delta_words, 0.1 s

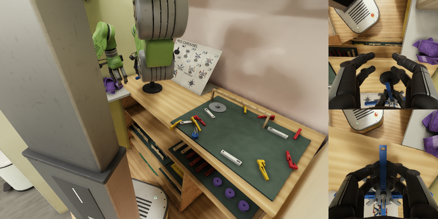R -132 418 938, -1 100 -1, -80 0 60, 11, tips 19 -13 146, 18 14 146, -18 13 146, -18 -14 146. L -246 402 807, 9 99 7, -62 0 79, 38, tips 18 27 147, 18 -27 147, -18 -27 147, -18 27 147. Base. Camera 558, 0 60 80, 100 0 0

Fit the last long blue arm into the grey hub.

R right 0 open 4t500498500i500503500m500502500r500498500 L right 0t500500500i500500500m500500500r500500500 B500500500
